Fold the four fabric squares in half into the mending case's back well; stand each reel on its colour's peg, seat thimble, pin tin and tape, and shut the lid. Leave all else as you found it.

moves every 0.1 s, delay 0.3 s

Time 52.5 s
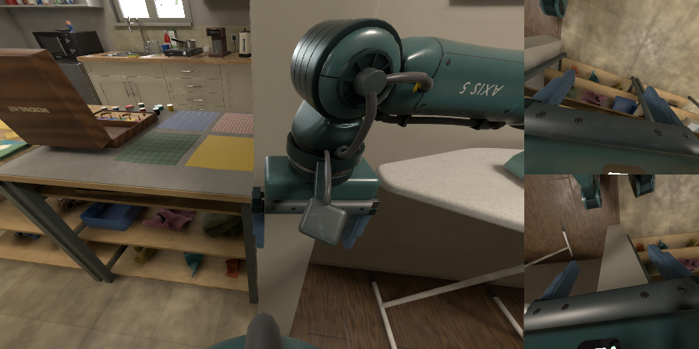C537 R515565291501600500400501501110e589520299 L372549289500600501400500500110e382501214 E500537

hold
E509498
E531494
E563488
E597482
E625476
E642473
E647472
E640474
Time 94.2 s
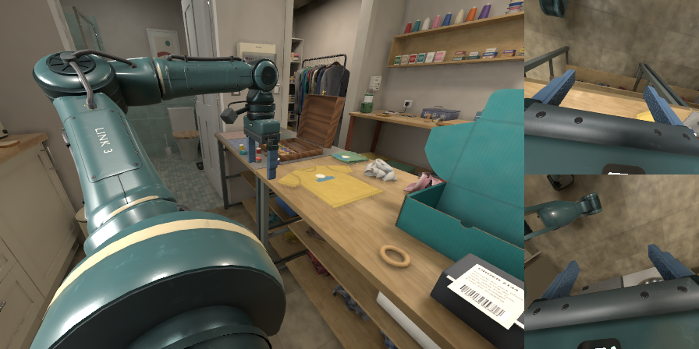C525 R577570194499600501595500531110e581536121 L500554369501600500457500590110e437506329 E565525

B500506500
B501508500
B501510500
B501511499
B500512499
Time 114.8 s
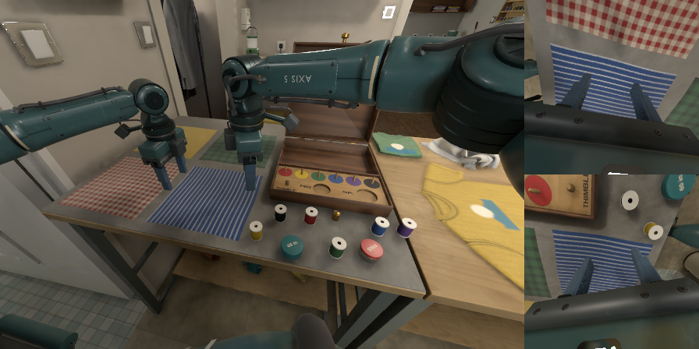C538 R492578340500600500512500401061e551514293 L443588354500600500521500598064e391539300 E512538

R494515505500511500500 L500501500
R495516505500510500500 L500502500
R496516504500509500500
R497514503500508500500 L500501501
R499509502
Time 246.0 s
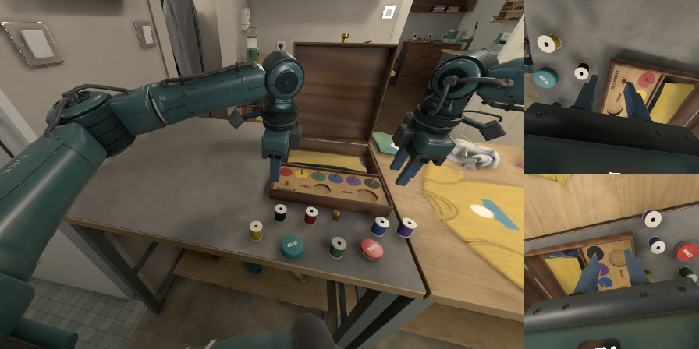C538 R579575338503599511479511403040e614515266 L509575342502600509521490597042e436535322 E512538

R504512478496500501500 L488510471497500501500
R503511480 L489510474497500501500
R503510483497500500500 L491509478e492503498
R502508486 L493507481498500500500e494501498
R501505492 L496504489
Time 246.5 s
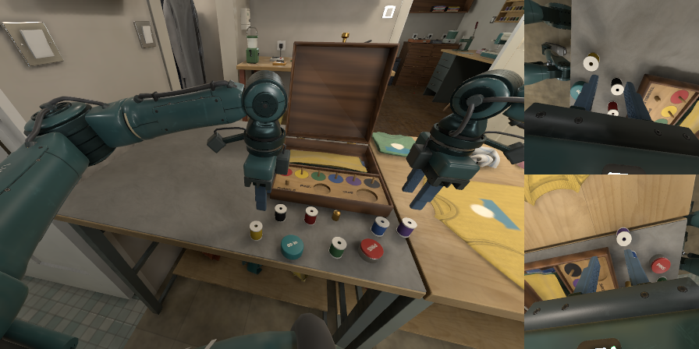C538 R581580325501600503479503402040e620517259 L502580325501600503521497598042e427539320 E512538

R500502497 L498502496
hold
R500500500
R500501500
R500505500 L500504500
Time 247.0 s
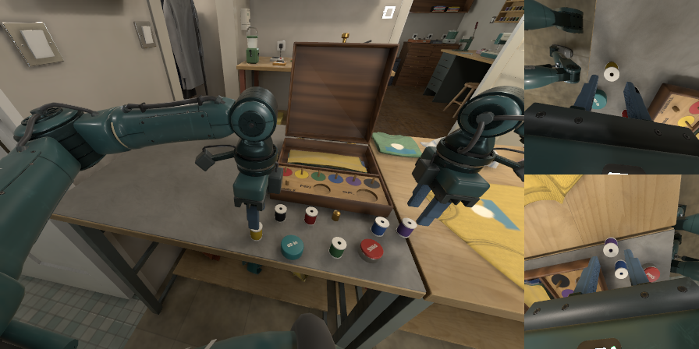C538 R582584319500600500479501402040e622518255 L499583317501600500521500598042e424540320 E512538

R500509500 L500509500
R501513501 L499514500
R501515501 L498516499
R500517501 L499516500
R499518500 L500517500
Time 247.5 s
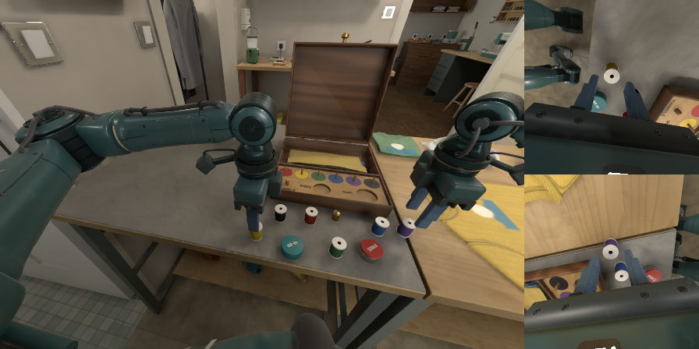C538 R582587319500600500479500402040e622519256 L498586317500600500521500598042e424541320 E512538

R500517500 L500517500
R500516500500500500497 L500516499500500500497
R500514500 L500514500
R500511500 L500511500
R500506500 L500506500
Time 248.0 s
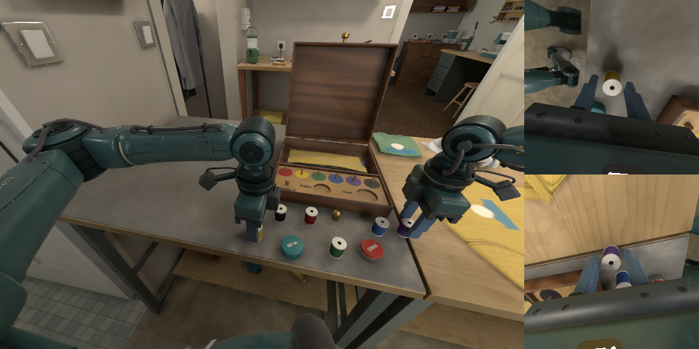C538 R582595319500600500479500402040e623522257 L498594317500600500521500598042e423546319 E512538

R500502500 L500502500
hold
R500500500500500500497 L500500500500500500497
hold
R500500500500500500497 L500500500500500500497
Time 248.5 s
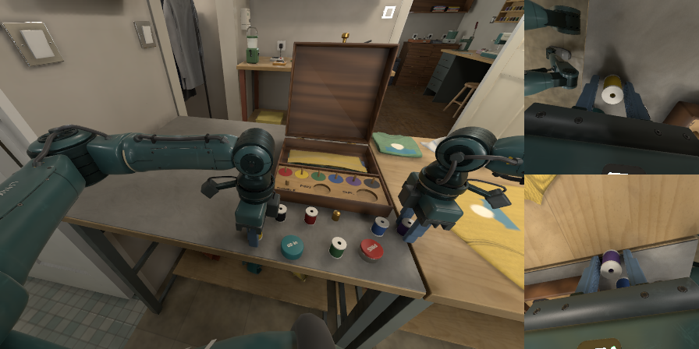C538 R582600319500600500479500402037e623524258 L498599317500600500521500598039e423548319 E512538

hold
R500500500500500500497 L500500500500500500497
hold
R500500500500500500497 L500500500500500500497
hold
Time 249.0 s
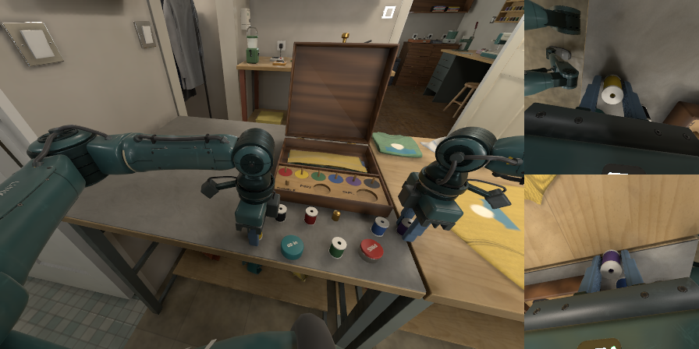C538 R582600319500600500479500402028e623524258 L498599317500600500521500598030e423548319 E512538

R500500500500500500497 L500500500500500500497
hold
L500500500500500500497
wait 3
R500494500 L500492500
R500488500 L500484500
R500483500 L500479500
R500482500e499491497 L501479501
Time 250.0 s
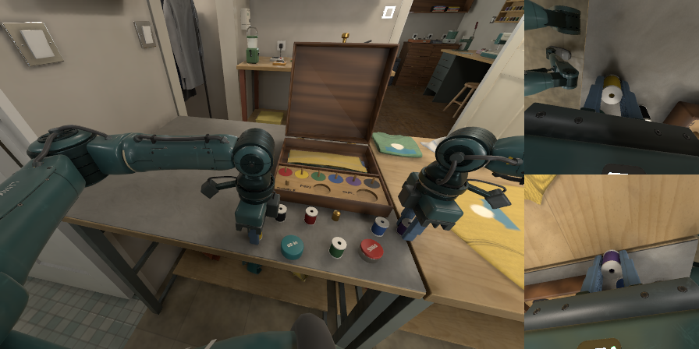C538 R582600319500600500479500402027e623524258 L498599317500600500521500598025e423548319 E512538

R500481501e498490498 L504479504
R499481502e497491499 L506479509
R497480507 L511480516
R494479512 L515481521e516486503
R493480516 L516484524e519487504
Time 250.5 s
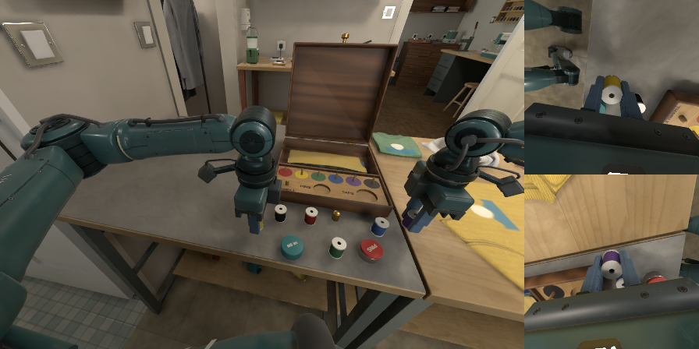C538 R582592319500600500479500402027e622521257 L498590317500600500521500598025e424544320 E512538

R492482517 L517486525
R491485519 L518488526
R491490521 L518490527
R490489523500500501500 L519490528
R489490524 L519491528501500500500
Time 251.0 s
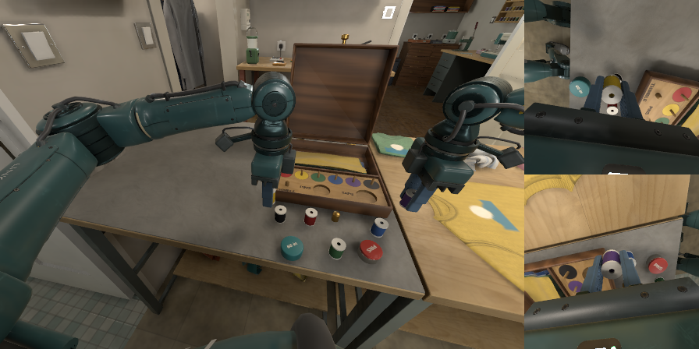C538 R580582325500600500479500402027e618516261 L505580327500600500521500598025e432538321 E512538

R489493525 L519494528
R489495525 L519496528
R489497524 L518498527
R490499522 L517499526
R491501521 L517501524
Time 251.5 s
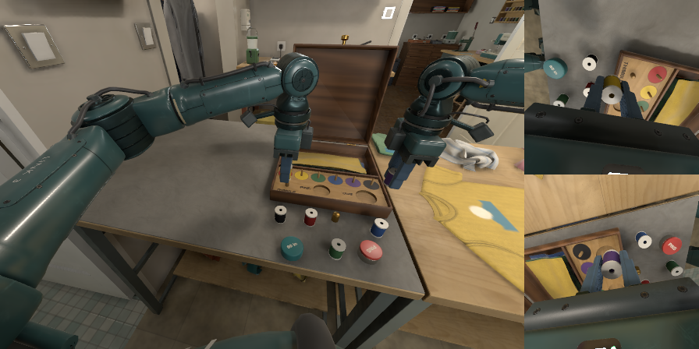C538 R574577338500600500479500402027e609515271 L516575343500600500521500598025e445536322 E512538

R491502520 L516502523
R492503518 L514502521
R493503516 L513502519
R494503515 L512503517
R494503513 L510503515
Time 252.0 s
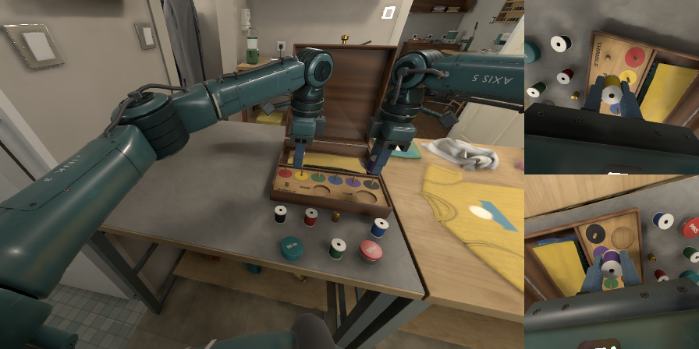C538 R569576350500600500479500402027e600517280 L525575356500600499521501598025e461535321 E512538

R496503507 L506502509
hold
hold
hold
R500504501 L500505500
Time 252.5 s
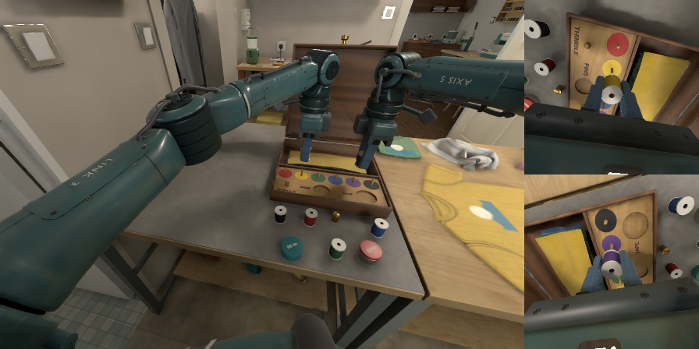C538 R565578356500600500479500402027e593520286 L531577364500600499521501598025e474534317 E512538

R500509501 L500510500
R500514501 L499514500
R500516500 L499515500
R500515500 L499515500
R500512500 L500512499
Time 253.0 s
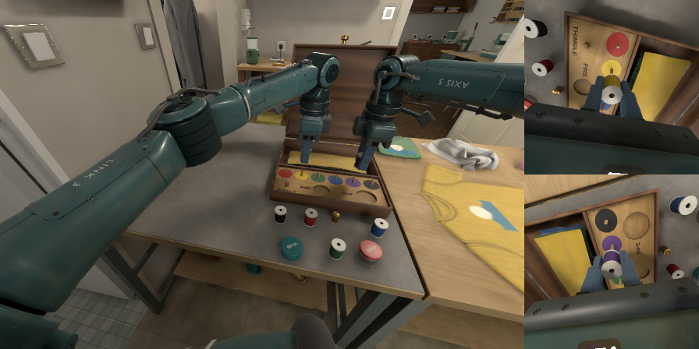C538 R565580357500600500479500402027e593520286 L531579364500600500521500598025e473535317 E512538

R500507500 L500507500
L500502500
hold
hold
L500500500
